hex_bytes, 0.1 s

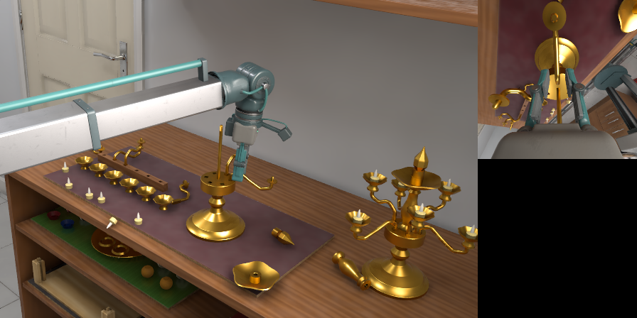R 38 552 1158, -8 100 -1, -17 -2 -98, 28. Base. Camera 721, 3 41 91, 100 -7 0

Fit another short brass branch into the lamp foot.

7E67D76E98058077AAA63800800800
